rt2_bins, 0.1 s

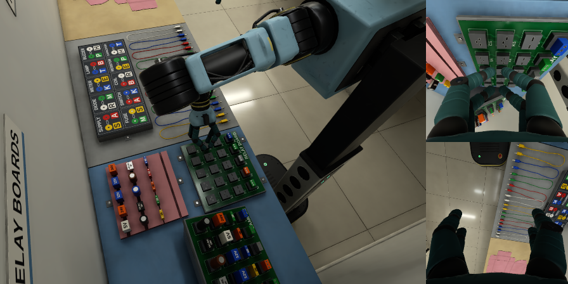R 460 84 1183, 0 0 -100, 0 100 0, 112, tips 19 -66 131, 19 66 131, -19 66 131, -19 -66 131. L 144 367 897, -48 11 -87, -20 -98 -1, 8, tips 19 14 130, 19 -10 129, -19 -11 130, -19 11 130. Base. Camera -223 670 1684, 39 -36 -85, -55 -83 10

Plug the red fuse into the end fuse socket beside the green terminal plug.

0 128 128 128 128 128 128 0 128 128 128 128 128 128 128 128 128 128 128 128 129 146 127 128 128 128 223 128 128 128 128 128 128 128 128 128 128 128 128 128 128 128
